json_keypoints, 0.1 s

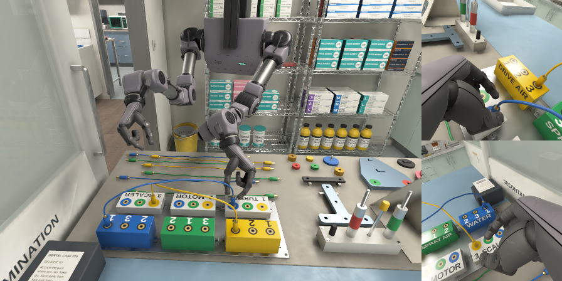R 738 -86 172, 19 68 -70, 91 -39 -13, 11, tips 15 28 124, 22 64 126, 5 44 74, -11 40 66, -27 38 60. L 748 202 74, 70 -10 -71, 0 -99 15, 10, tips 14 -29 124, 22 -65 126, 5 -44 73, -11 -40 65, -27 -38 58. Base. Camera 1274 312 537, -83 -29 -48, -33 94 1
{"right": {"points": [714.9, -168.4, 256.1, 723.8, -80.3, 173.7, 751.8, -92.3, 169.7], "thumb": [15.1, 28.3, 124.2], "index": [22.0, 64.4, 125.7], "middle": [5.0, 43.8, 74.3], "ring": [-11.3, 39.9, 65.7], "little": [-27.1, 37.8, 59.5]}, "left": {"points": [663.7, 214.3, 158.5, 747.9, 186.9, 76.1, 747.8, 216.8, 71.6], "thumb": [14.4, -28.8, 124.3], "index": [22.0, -64.6, 125.6], "middle": [5.0, -43.6, 73.1], "ring": [-11.3, -40.3, 64.8], "little": [-27.2, -38.0, 58.2]}, "base": [0.0, 0.0, 0.000]}

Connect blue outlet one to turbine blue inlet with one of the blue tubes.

{"right": {"points": [715.0, -168.5, 256.0, 723.8, -80.4, 173.6, 751.9, -92.3, 169.6], "thumb": [15.0, 28.4, 124.2], "index": [22.1, 64.3, 125.8], "middle": [5.0, 43.8, 74.4], "ring": [-11.6, 39.3, 65.2], "little": [-27.4, 37.8, 58.9]}, "left": {"points": [664.3, 214.3, 158.5, 748.4, 190.2, 75.5, 748.3, 213.5, 72.0], "thumb": [15.4, -33.7, 124.3], "index": [22.0, -59.6, 125.6], "middle": [5.0, -43.9, 74.0], "ring": [-11.5, -40.3, 65.2], "little": [-27.4, -37.8, 59.4]}}
